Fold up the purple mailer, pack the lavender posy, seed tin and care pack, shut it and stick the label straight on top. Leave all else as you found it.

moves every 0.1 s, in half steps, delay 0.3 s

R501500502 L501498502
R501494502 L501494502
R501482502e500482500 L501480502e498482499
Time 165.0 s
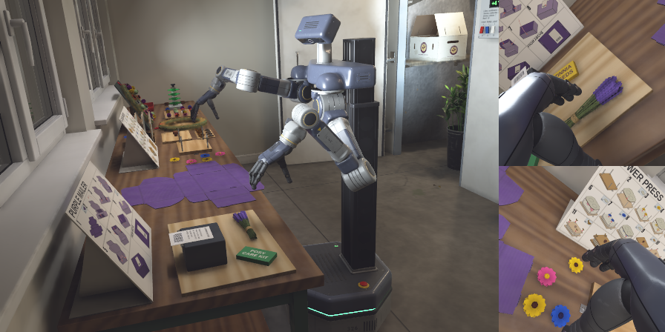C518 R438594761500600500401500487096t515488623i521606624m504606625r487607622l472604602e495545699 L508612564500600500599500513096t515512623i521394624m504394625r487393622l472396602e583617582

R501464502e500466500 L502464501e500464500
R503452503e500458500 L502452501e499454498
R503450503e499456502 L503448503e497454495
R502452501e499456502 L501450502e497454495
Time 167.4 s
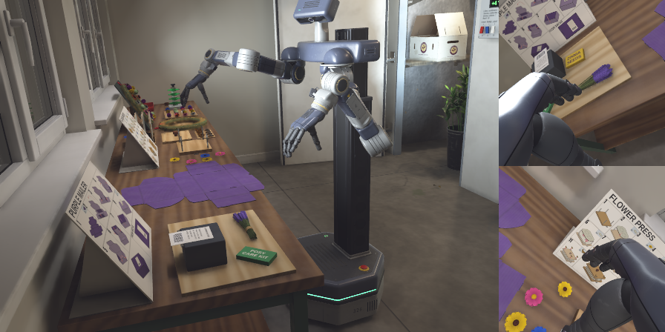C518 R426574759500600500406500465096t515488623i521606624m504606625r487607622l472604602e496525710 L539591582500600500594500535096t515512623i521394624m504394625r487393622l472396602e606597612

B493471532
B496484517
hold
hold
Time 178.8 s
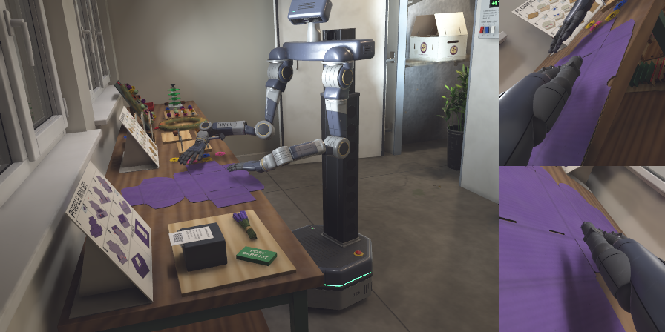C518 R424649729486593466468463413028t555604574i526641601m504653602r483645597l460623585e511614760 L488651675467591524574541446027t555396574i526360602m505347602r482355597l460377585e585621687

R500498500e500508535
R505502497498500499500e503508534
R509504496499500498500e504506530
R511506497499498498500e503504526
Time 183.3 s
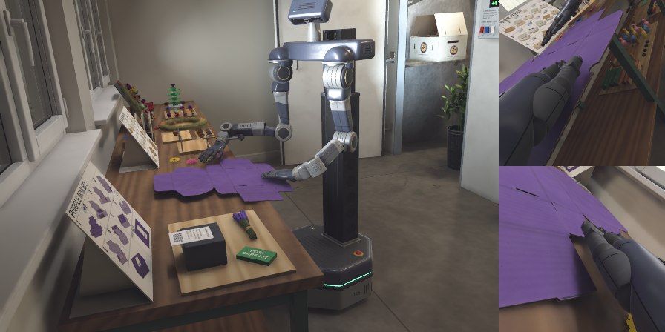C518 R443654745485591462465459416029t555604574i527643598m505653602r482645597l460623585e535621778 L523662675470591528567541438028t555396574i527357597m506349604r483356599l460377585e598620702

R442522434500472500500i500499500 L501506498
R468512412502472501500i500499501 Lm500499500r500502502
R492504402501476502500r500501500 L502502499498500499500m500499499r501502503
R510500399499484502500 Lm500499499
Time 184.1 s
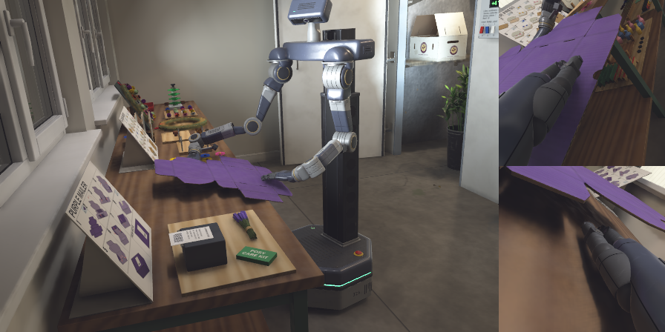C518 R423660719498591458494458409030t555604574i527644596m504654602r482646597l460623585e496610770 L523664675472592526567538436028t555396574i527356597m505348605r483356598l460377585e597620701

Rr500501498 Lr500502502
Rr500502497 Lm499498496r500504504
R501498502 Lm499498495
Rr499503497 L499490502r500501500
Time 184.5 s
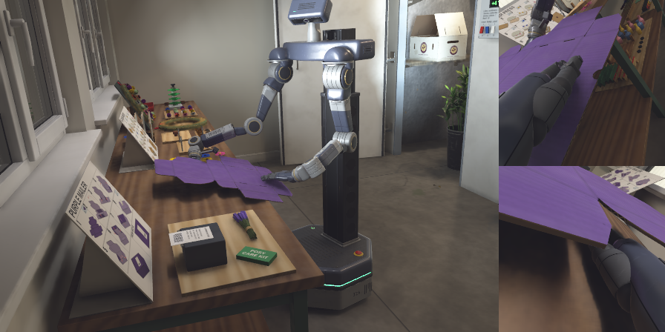C518 R426660705499591458497458409030t555604574i527644596m504654602r483644599l460623585e496609764 L523664674472592526567538436029t555396574i527356597m505348604r482355598l460377585e597620701

R502498501500498500500 L499466502m500498497
Rr499503497 L493450509501496498500m501500500r500499499
Rr500502498 L474452528501488498500m501501502
Rr500501498 L456462548500478500500m500501502r500499499
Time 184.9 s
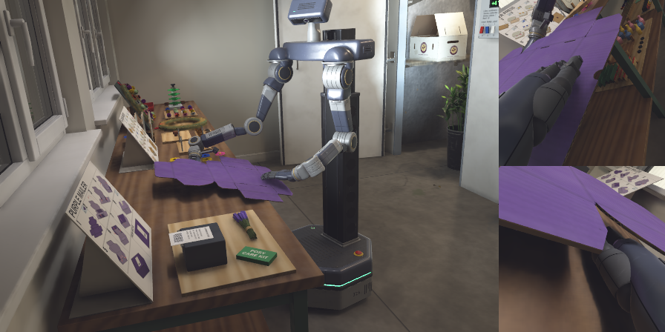C518 R426660705499591458497458409030t555604574i527644596m504654602r482644599l460623585e496609764 L523662675473593526567538436029t555396574i527357597m504347601r483357599l460377585e597620701

L442476561499470502500
Rr500499500 L434490567500468500500
Rr500499501 L431494568500468500500
L437504561499470502500
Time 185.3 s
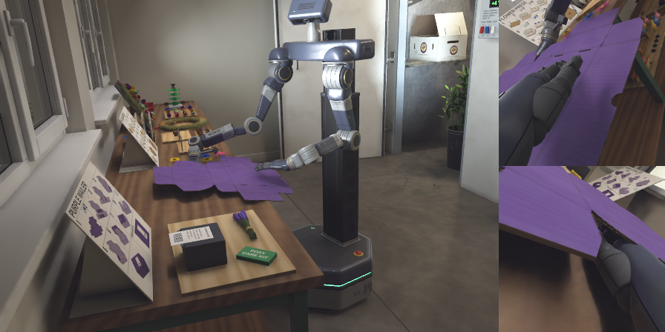C518 R426660705499591458497458409030t555604574i527644596m504654602r482646596l460623585e496609764 L513653684470593522576537447029t555396574i527357597m504346602r482355598l460377585e604618705

L457528544499478502500
L474550526499488502500
L487564511
R504484501 L493558502499498502500m500499499
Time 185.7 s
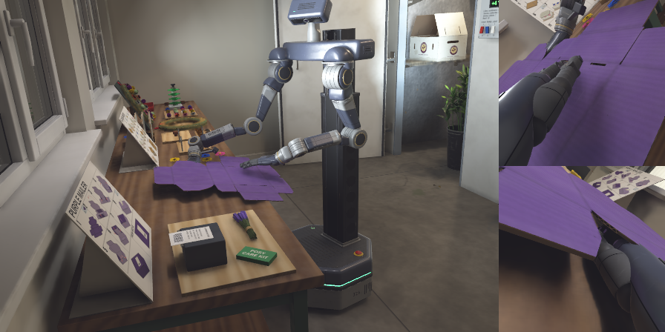C518 R426660706499591458497458409030t555604574i527644596m504654602r482645597l460623585e496609764 L501653695467593515585537462029t555396574i527356597m504346602r482355597l460377585e609616706

R512450503 L499540502i500499499m500503503
R524424505 Lm500505506r499504505
R539422509 Li499503503m500507508r499506508
R554432513 Li499503504r499507509
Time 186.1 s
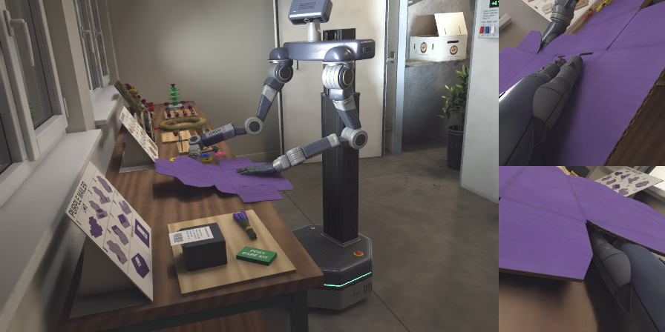C518 R427655706499591458497458409030t555604574i527644596m504654602r482645597l460623585e498610764 L497662697461591514584542466034t555396574i527353592m505341595r483350591l460375582e609616705

R570446515 Li499504504m499508510r499508511l500504505
R578460518t502500499 Li499505506m499510512
R584476519t503500499 Li499507507m499510512r499507509l500505506
R585492522t504499499 Li499505506m499510511r499507508l501505506
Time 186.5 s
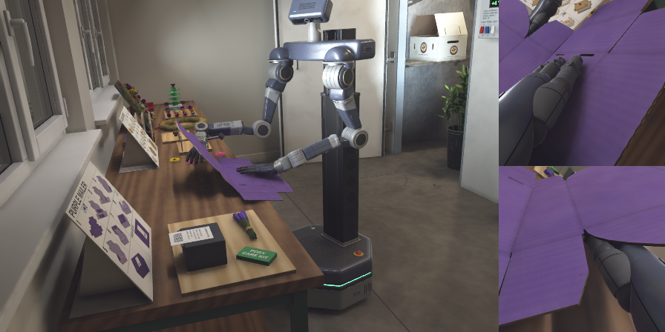C518 R436642708499591458497458409030t553604575i527644596m504654602r482645597l460623585e506614766 L497662697459590514584543466034t555396574i527353592m505341595r483350591l460374581e609616706

R585510522t504499499 Li499505506r499507508
R580522518t503500499 Li500505505m500508509l501504504
R566532516t503499499 Lt500501502i500505506m500508509r499507508l501503503
R532522511t504499499 Li500505506r499506506
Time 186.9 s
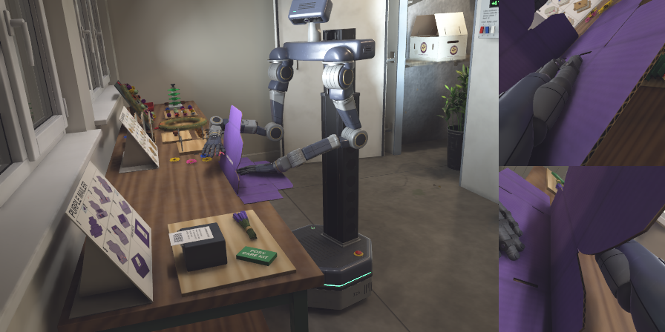C518 R454638712499591458497458409029t553605575i527644596m504654602r482645597l460623585e522620772 L497662698460590515584543466030t555395573i527355595m504345600r482354596l460377585e609616705

R470490502t502499500 Li499505506m500509509r499507507
R419470498t502499500 L506512500i499506506m500509509r499506505
R398476503500500500500t504498500 L506478500r499506505l501502502
R395492512t504498501 L510446494499504487500i500505505r500504503
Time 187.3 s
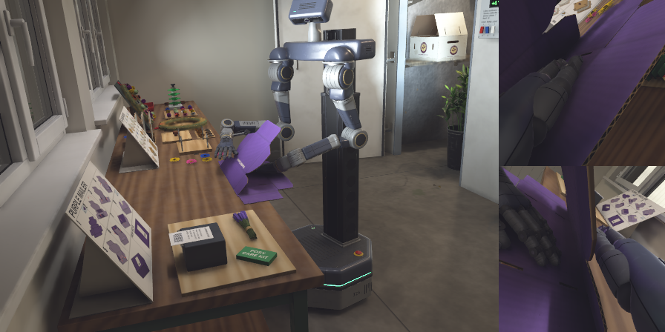C518 R465643715499591458497458409029t556605573i527644596m504654602r482645597l460623585e535621779 L497662698460590514584543466030t555396574i527356596m504346601r482355598l460378586e609616705

R402504525500504500500t502499501 L517426482498510491500t500500499i500500501m500505505r500501499l500498498
R413508542499508502500t499500501 L526422468499516496500i501497497m500495496r500496495l499497497
R429510567499512502500t497501500 L531428457501522498500i500496496m500493493r500494494
R452500584501518502500 L535434450500526500500m500493493
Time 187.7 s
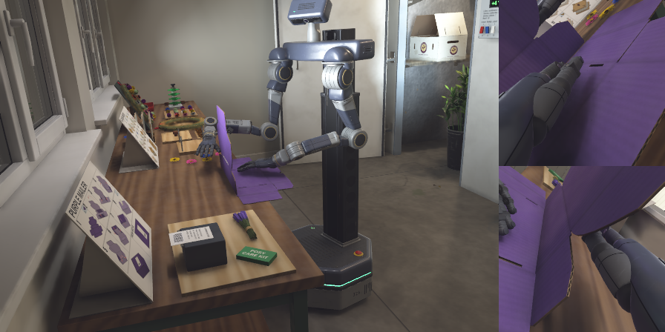C518 R442639717500591458497458409031t559603574i527644596m504654602r482645597l460623585e516619770 L498654697464592515585539464024t555396575i526362602m504354609r482363606l461380588e609617705

R481478590502522501500 L536436446500526500500i500498498m500497496r500495495
R505458593500522500500 L531446455500522500500r500497496
R518450592500522500500 L519470476500512500500r500497497
R518456576500518500500 Lr500497496
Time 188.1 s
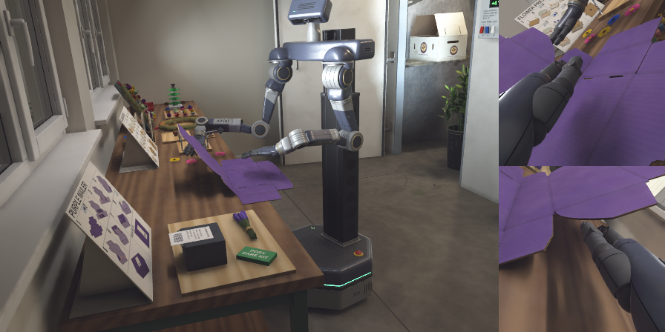C518 R428640732494591458487458410030t556604574i527644596m504654602r482645597l460623585e505615771 L505639687468593520578538450029t555396574i526357598m504347603r482357601l460378586e603619702

R512476539500510500500 L502498501
R504494509
Lr500501500
hold
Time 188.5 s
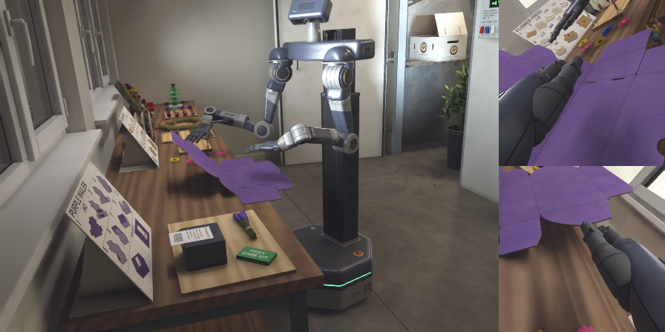C518 R431630750488590459474457413030t556604574i527644596m504654602r482645597l460623585e510617774 L508633683470593522574538445030t555396574i527357597m504347602r482355597l460378586e597620699

hold
hold
B498506496
B495517487
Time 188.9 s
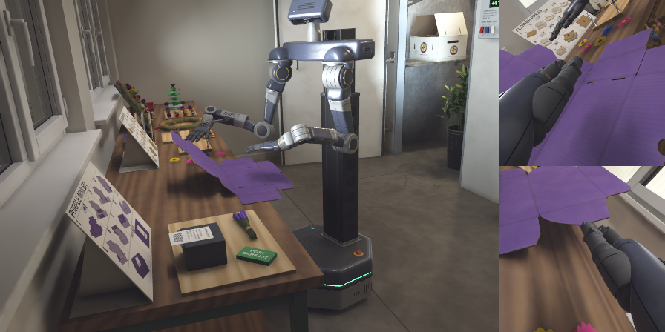C518 R431631750488591459474457413030t556604574i527644596m504654602r482645597l460623585e510617775 L508633683470593522574538445030t555396574i527357597m504347602r482356597l460378586e597620698

B491531476
B487542467
B484551461
B483555458
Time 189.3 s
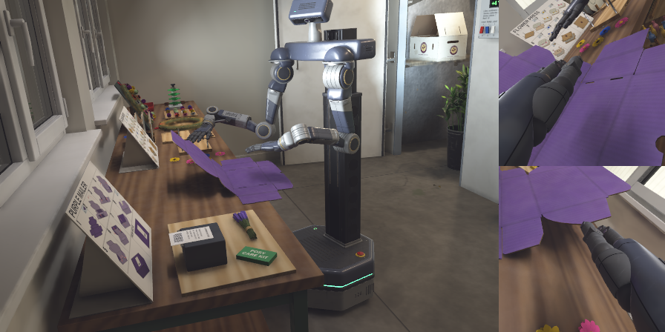C518 R436631752487590459470457415030t556604574i527644596m504654602r482645597l460623585e516617772 L510633681471593523572537442030t555396574i527357597m504347602r482356597l460378586e601620693

B484556457
B485552460
B487545465
B490535473
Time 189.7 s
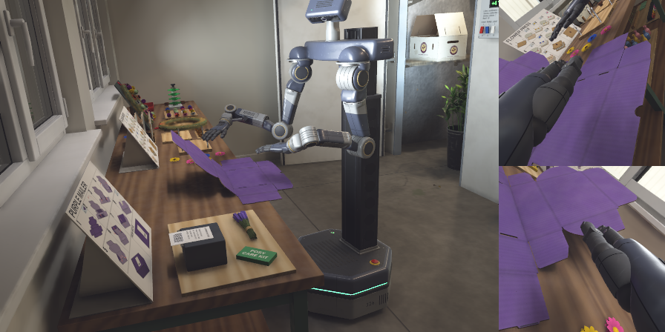C518 R454630751482591461461457418030t556604574i527644596m504654602r482645597l460623585e533617765 L520633673473593527565538434030t555396574i527357597m504347602r482356597l460378586e609620678

B493522483
B497508493
hold
hold
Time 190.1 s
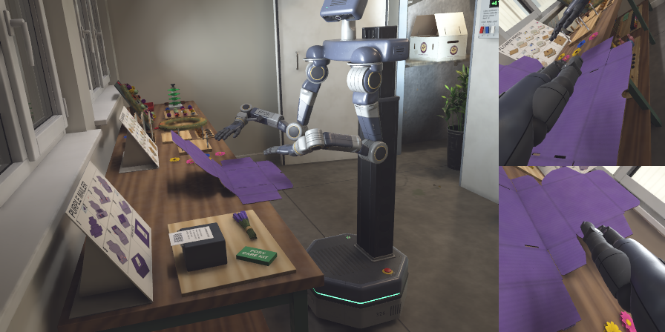C518 R470630749478591464453458422030t556604574i527644596m504654602r482645597l460623585e552617754 L528633665476592530558538428030t555396574i527357597m504347602r482356597l460378586e617620658

hold
hold
hold
hold
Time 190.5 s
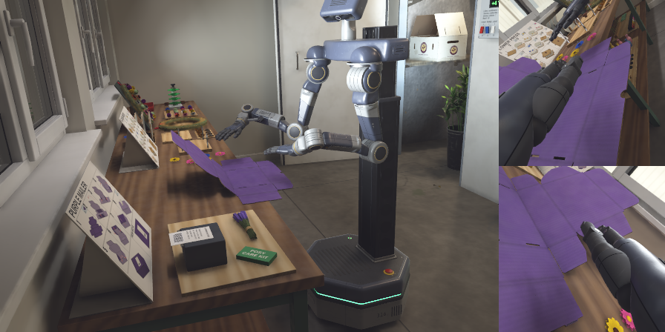C518 R469631751478590463453457423030t556604574i527644596m504654602r482645597l460623585e552617754 L527633666477593529558537428030t555396574i527357597m504347602r482356597l460378586e617620659

hold
hold
Rt503498501i500498502m500499500
Rt519481512i498490511m500494506r501498503
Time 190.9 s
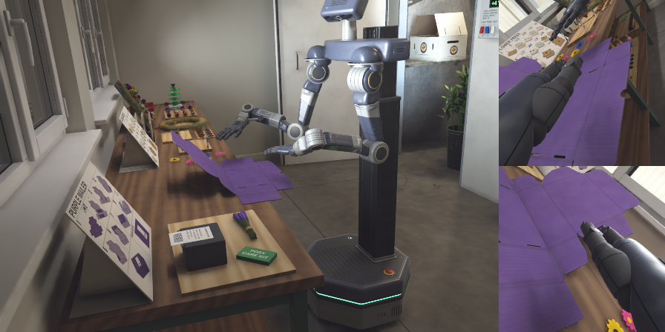C518 R469630750478591464453458423030t556604574i527644596m504654602r482645597l460623585e552617754 L527633666476593529558538428030t555396574i527357597m504347602r482356597l460378586e617620659

Rt521452530i496479519m500479516r502489511l502497504
Rt500424544i495471522m500471518r504479517l505493508
Rt456410539i496472517m500462516r504474518l509487513
Rt445429521m500473508r503481511l510485513
